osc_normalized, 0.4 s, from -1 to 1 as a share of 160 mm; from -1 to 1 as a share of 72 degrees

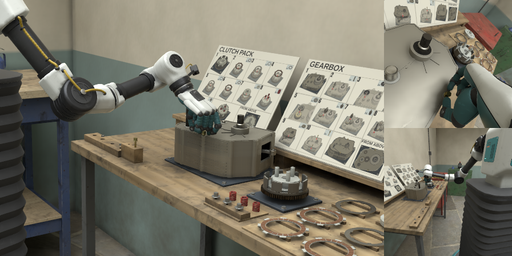R 447 -544 119, 9 0 -100, 7 -100 0, 7, tips 16 31 108, 18 62 109, 7 45 63, -10 42 56, -22 42 51. Base. Camera -894 -1510 534, 78 59 -23, 61 -79 3

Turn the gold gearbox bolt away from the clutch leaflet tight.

[0.000, -0.005, 0.003, -0.030, 0.062, 0.642, 0.87, 0.007, 0.008, 0.000, 0.005, 0.001, -0.006, 0.000, -0.007, 0.059, 0.003, -0.010, 0.048, -0.001, -0.009, 0.031, 0.000, 0.000, 0.000]
